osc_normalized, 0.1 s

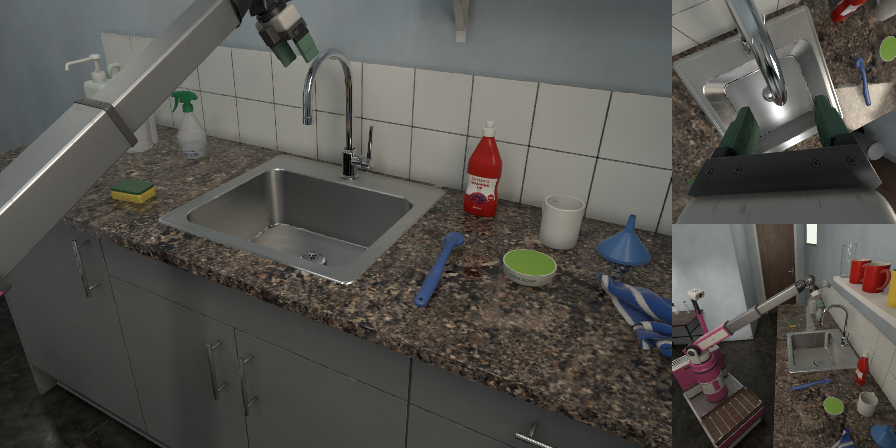R 776 682 531, 50 2 -87, 48 -84 26, 70. Camera 571 -558 775, 20 86 -47, 97 -23 -1

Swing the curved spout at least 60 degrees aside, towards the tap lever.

[0.000, 0.000, 0.000, 0.000, 0.000, 0.000, -0.49]
